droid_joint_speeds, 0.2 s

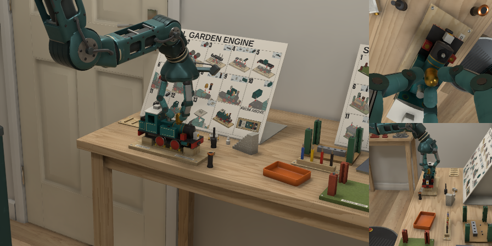R joints 1 12 86 9 -59 166, 519 7 915, 0 0 -100, -98 -19 0, 22, tips 0 -19 153, 17 10 153, -17 10 153. Torso joints 836. Base. Camera -600 -1058 1433, 69 64 -33, 69 -73 2

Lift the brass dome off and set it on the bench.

[0.00, 0.00, -0.05, 0.01, 0.05, -0.01, 0.99, 0.000, 0.017, 0.000, -0.010, -0.005, 0.000, 0.011, -0.007, -0.003, 0.000, 0.000, 0.000, 0.00]
